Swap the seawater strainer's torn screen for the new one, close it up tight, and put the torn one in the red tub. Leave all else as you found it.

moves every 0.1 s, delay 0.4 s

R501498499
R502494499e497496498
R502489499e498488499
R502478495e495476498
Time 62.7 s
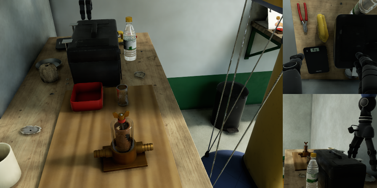C534 R427580562500600500508500400152t500408677i515590678m485590678e517478620

R503468488501501500500e493466496
R506470474501502500500
R509483458500503500500e484465482
R511495449500503499500e479459475
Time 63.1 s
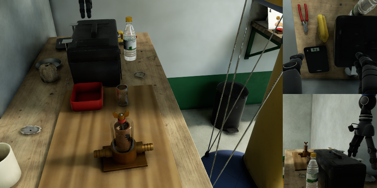C534 R427577562500600500508500400152t500408677i515590678m485590678e517476620

R511496447500503500500e479459472
R513499446500504500500e479469470
R513498447499504500500e481482473
R513498447499504500500e482496476
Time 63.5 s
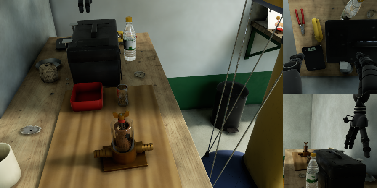C534 R430569550499600500505500400152t500408677i515590678m485590678e514462616

R514499448499503499500e481503475
R512499447499503499500e480503472
R512499446500504500500e480494468
R512498446500504500500e481487465
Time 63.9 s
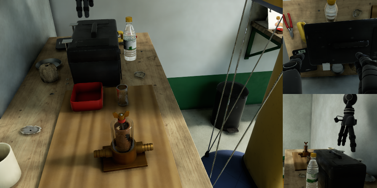C534 R435568527499600501499501400152t500408677i515590678m485590678e505447604

R513497446500503500500e482492466
R514499447499503500500e483501468
R512498447499504500500
R512499448500504500500
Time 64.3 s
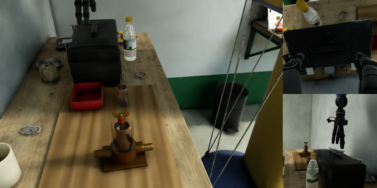C534 R441568505500600501493501400152t500408677i515590678m485590678e497446592

R513499447500504500500
R512499447499503500500e485505462
R512498447499503500500e486504460
R513498447500503500500e487501457
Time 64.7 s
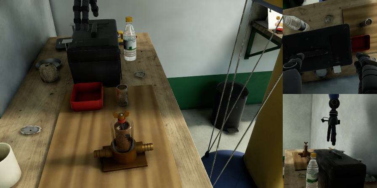C534 R446568483500600501488501401152t500408677i515590678m485590678e490444576

R513499447500504500500e489491452
R512499449500504500500e492488455
R511498453499503501500e493498460
R510499464499502500500e495505472
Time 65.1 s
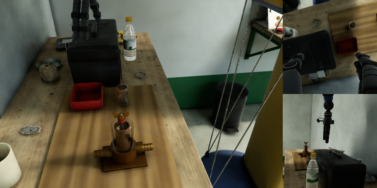C534 R451568461500600500483500401152t500408677i515590678m485590678e483445559

R507499476499502500500
R504499488
R502498495
hold
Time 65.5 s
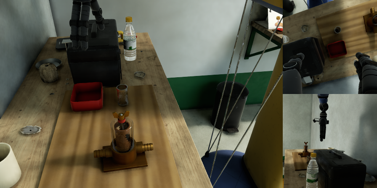C534 R456569441500600501478501402152t500408677i515590678m485590678e480442539

hold
hold
hold
hold
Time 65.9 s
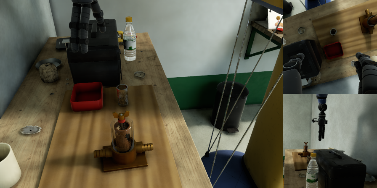C534 R457569436500600500477500403152t500408677i515590678m485590678e479443534

R502498498
hold
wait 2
B500500505
B500500517
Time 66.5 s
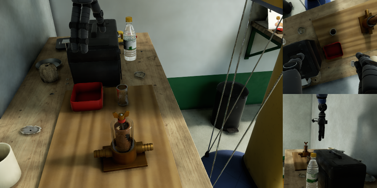C534 R457568436500600500477500403152t500408677i515590678m485590678e479443534

B500500532
B500500547
B500500559
B500500567
B500500570
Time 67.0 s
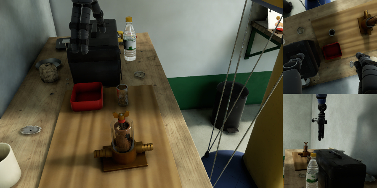C534 R458568432500600500479500402152t500408677i515590678m485590678e478443531

B500500569
B500500563
B500500554
B500500541
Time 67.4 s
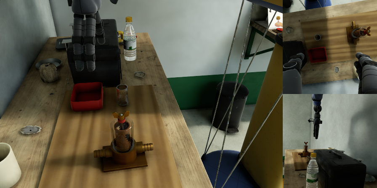C534 R465568403500600500495500400152t500408677i515590678m485590678e469443503

B500500525
hold
hold
hold
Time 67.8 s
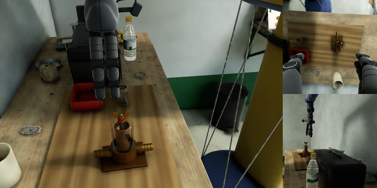C534 R480568372500600500513500401152t500408677i515590678m485590678e464442472

hold
hold
R505502495t500502500i500498500m500498500
R507507492500501500500t500511500i500489500m500489500
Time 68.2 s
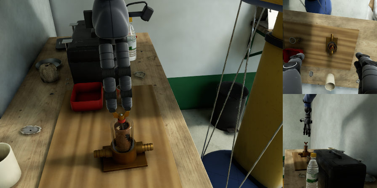C534 R484568366500600500518500402152t500408677i515590678m485590678e464442464

R507516492t500512500i500488500m500488500
R505524494t500511499i500489499m500489499
R503528497t500508499i500490499m500490499
R502528499t500507500i500489500m500489500e500518493
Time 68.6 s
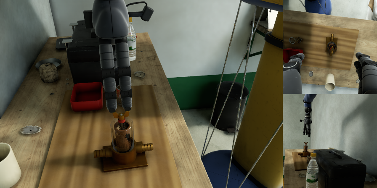C534 R484569365500600500518500402152t500408677i515590678m485590678e464443464

R502528500t500506500i500488500m500488500
R502526500t500506500i500488500m500488500
R502522500t500507500i500488500m500488500
R502516500t500508500i500488500m500488500
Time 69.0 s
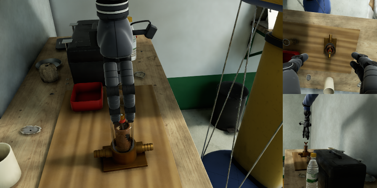C534 R486578363500600500517500401130t500422676i515575678m485575678e465450460

R501507500t500508500i500488500m500488500
Rt500509500i500488500m500488500
Rt500509500i500488500m500488500
R502499499t500510500i500488500m500488500
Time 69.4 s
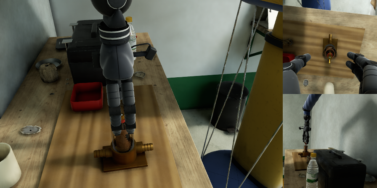C534 R486590363501600500517500401108t500430677i515561678m485561678e464457458

Rt500510500i500488500m500488500
Rt500510500i500488500m500488500
Rt500512500i500488500m500488500
R502499499t500512500i500490500m500490500
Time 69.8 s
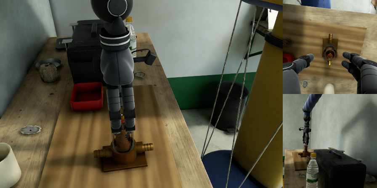C534 R486592363500600500517500401084t500440677i515547678m485547678e464458458

Rt500512500i500495500m500495500
Rt500512500i500497500m500497500
Rt500512500
Rt500507498i500493498m500493498
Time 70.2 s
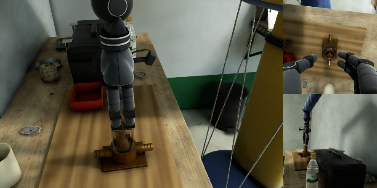C534 R486592363500600500517500401058t500453677i515533678m485533678e464458458

Rt500503500i500497500m500497500
Rt500505500i500496500m500496500
Rt500503501i500497501m500497501
R501498501t500504500i500496500m500496500
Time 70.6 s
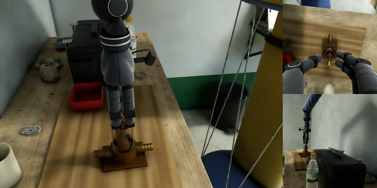C534 R486592362500600500517500401038t500467677i515527678m485527678e464458458

Rt500505500i500496500m500496500
Rt500505500i500495500m500495500
R502499499t500505500
Rt500505500i500496500m500496500
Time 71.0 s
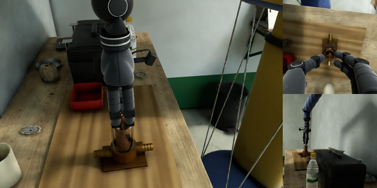C534 R486592362500600500517500401027t500473677i515523678m485523678e464458458

Rt500505500i500495500m500495500
Rt500505500
Rt500499500i500495500m500495500
Rt500499500i500495500m500495500
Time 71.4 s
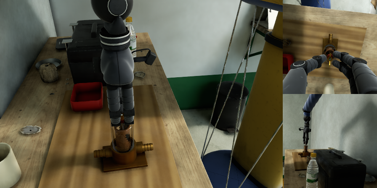C534 R486592363500600500517500401017t500478676i515518678m485518678e464458458

R502499499500499500500i500495500m500495500
R501499499500493500500i500495500m500495500
R501499500500486500500t500509497i500495498m500495498
R501499500500479501500t500521491i500486493m500487493e502493496
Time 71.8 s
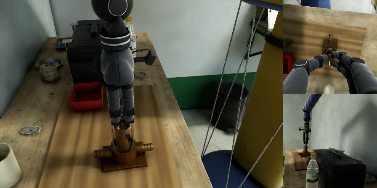C534 R486592363500600500517500401009t500482677i515513678m485513678e464458458

R501499500500474501500t500531484i500477487m500480489
R502499500500467500500t500530483i500475486m500480489e504486493
R502498500500461500500t500530484i500474487m500479490
R502498500500454500500m500479489
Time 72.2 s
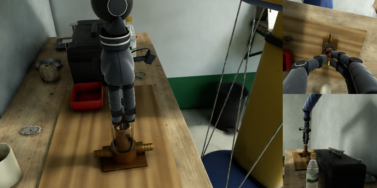C534 R486592362501600500527500404007t500481677i515511679m485509678e465458457

R502498499500450500500e507481489
R502498499500449500500
R502498499500450500500
R501498500500460500500e507484491
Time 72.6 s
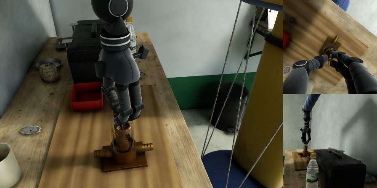C534 R486592363500600500562500421003t500484676i515511678m485508677e466452455

R501498500500472501500
R502498499500485501500
Rt500526488i500477489m500483492
Rt500522489i500480490m500486493
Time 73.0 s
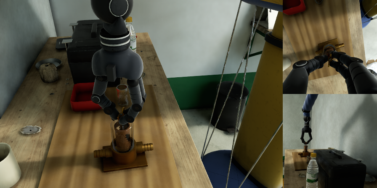C534 R486592363501600500600499490003t500484676i515510678m485508677e469443451

Rt500525488i500477489m500483492
Rt500519491i500483492m500488494
Rt500508497i500493497m500495498
Rt500499500i500501500m500501500
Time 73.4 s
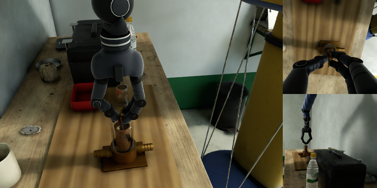C534 R486592363500600500598500517003t500484676i515511678m485508677e471440448

Rt500498500i500502500m500502500
Rt500497500i500503500m500503500
R501499500t500497500i500504500m500504500
Rt500488500i500514500m500515501
Rt500481500i500521500m500523501
Rt500486500i500518500
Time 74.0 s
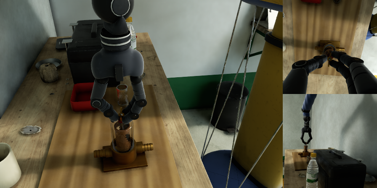C534 R486592363500600500599500517008t500481676i515513678m485510677e471439448

Rt500493500m500513500
hold
hold
hold
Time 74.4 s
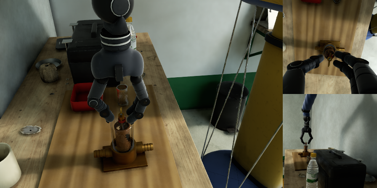C534 R486592363500600500599500517037t500467677i515527678m485526678e471439449

hold
R502498499
R508494497
R515490495
R517491491
R517496488
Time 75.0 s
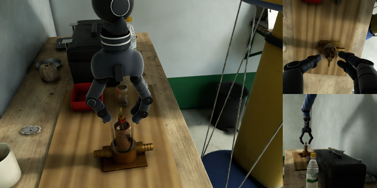C534 R486592363500600500599500517049t500463677i515534678m485534678e471439449

R519499490
R520499497
R520499505t500502500e501500498
R518499511t500503500e499498503
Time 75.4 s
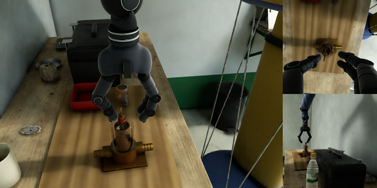C534 R491589360500600500599500517049t500463677i515534678m485534678e472438447

R513498516
R505499519t500504499
R496499519
R490499517
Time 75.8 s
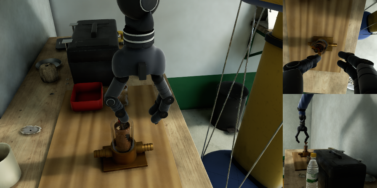C534 R498589360500600500599500517050t500461677i515534678m485534678e474438444

R484499511
R481499504
R481499496t500497501
R484499489t500496501e501502496
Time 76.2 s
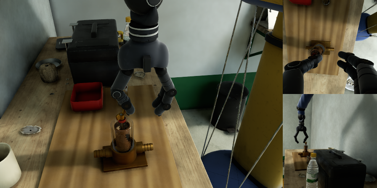C534 R499589367500600500599500517045t500466676i515534678m485534678e472437449

R490499483t500495502e504502489
R497499479t500495501e505504486
R505499479t500496501e506505484
R511498482e506504485
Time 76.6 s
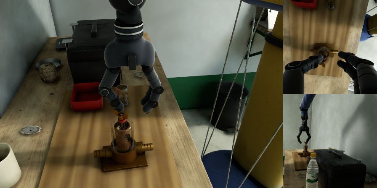C534 R491589369500600500599500517044t500468676i515534678m485534678e470437453

R517498488e505505487
R521499494e503503492
R521499502t500503499e501502497
R519499509e499501502
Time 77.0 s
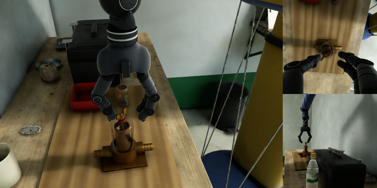C534 R490589362500600500599500516049t500462677i515534678m485534678e472438447

R514499515t500504499e496500508
R509499518t500505499
R500499519
R493499518
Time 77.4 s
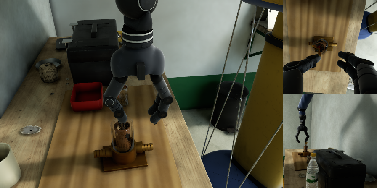C534 R498589359500600500599500517052t500460677i515534678m485534678e474438444

R486499514t500501500
R482499508
R481499499t500498501
R482499491t500496501e501501497
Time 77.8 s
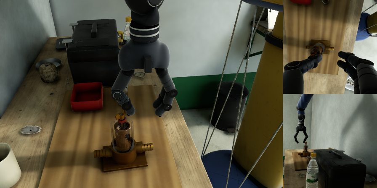C534 R500589367500600500599500517046t500466676i515534678m485534678e472437448

R487499485t500495501
R493498480t500494501
R502498479
R509499481
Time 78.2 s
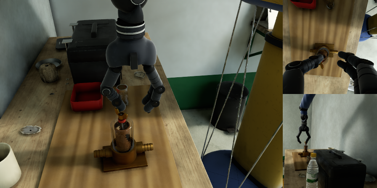C534 R492589369500600500599500517043t500468676i515534678m485534678e470437453

R515499486t500499500
R520499491
R521498499t500502500
R521498506e501498499
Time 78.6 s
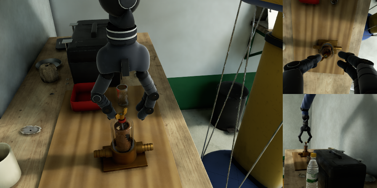C534 R490589361500600500599500517050t500462677i515534678m485534678e472438448

R516498512t500504499
R512499517t500505499
R503500520t500505499
R495499519t500504499
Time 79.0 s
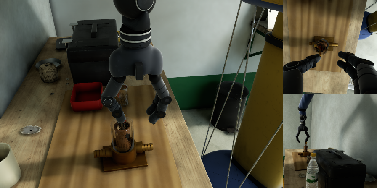C534 R496589359500600500599500517052t500460677i515534678m485534678e474438444

R488499516t500503500
R483499510
R481499502t500498501
R482499495
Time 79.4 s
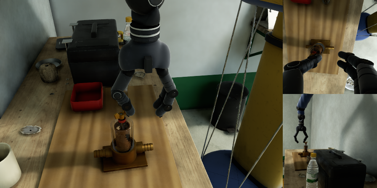C534 R500588366500600500599500517047t500465676i515534678m485534678e472437448

R486499488t500494501e502502494
R490499482t500494501e504504488
R498499479t500494501e506504484
R506499479
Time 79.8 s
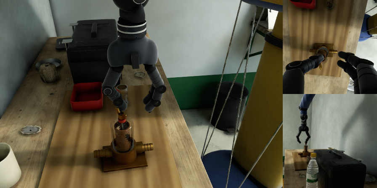C534 R494588369500600500599500517043t500469676i515534678m485534678e470437453

R513498483
R519498489
R521499497
R521499502t500503499
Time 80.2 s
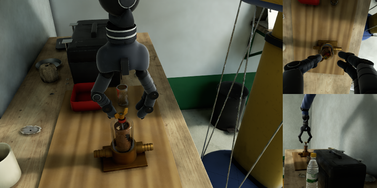C534 R489589362500600500599500517049t500463677i515534678m485534678e471437449

R514499503
R507499502t500504499
R503499500t500504499
Rt500505499
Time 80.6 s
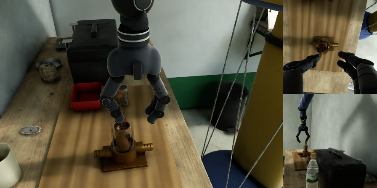C534 R496588359500600500599500517052t500460677i515534678m485534678e474438444

R502499500
R505499507t500504499
R509498514t500504500
R506498518e495497512
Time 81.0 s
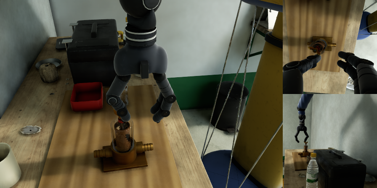C534 R498588360500600500599500517050t500462677i515534678m485534678e474438444

R499499520e494497514
R491499517t500501500e494498514
R485499513t500499500
R482499505t500497500
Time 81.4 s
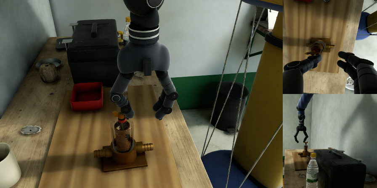C534 R500588363500600500599500517047t500465676i515534678m485534678e473438446

R481499498
R484499490t500495501
R488499484t500494501
R495499480t500494501
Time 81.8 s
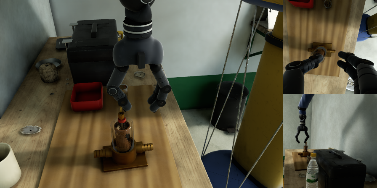C534 R496588370500600500599500517043t500469676i515534678m485534678e470436452

R503499479t500495501
R511499483t500499500
R516498488t500501500e506503486
R516498494t500502500e504499492
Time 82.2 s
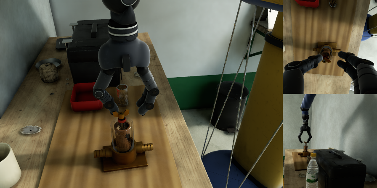C534 R489588365500600500599500517047t500465676i515534678m485534678e470437451

R512499498
R501500499502500498500
R491501498505500496500
R487501497505500496500
